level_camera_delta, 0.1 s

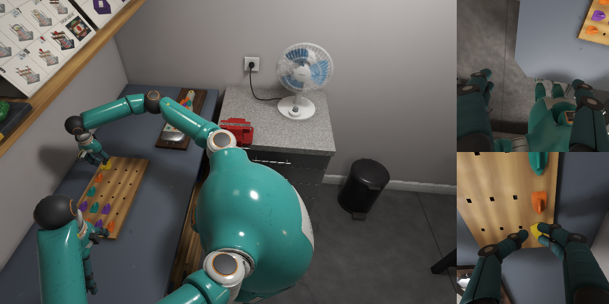R -570 907 805, 1 99 11, -99 -1 15, 14, tips 0 -16 145, 12 15 146, -12 16 147. L -353 720 298, 0 100 0, -2 0 100, 126, tips 0 75 145, 12 -74 147, -12 -74 147. Base. Camera 1002, -1 73 69, 100 2 0

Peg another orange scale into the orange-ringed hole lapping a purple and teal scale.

R484514482500499500499t500500500i500499500m500500500 L500500500
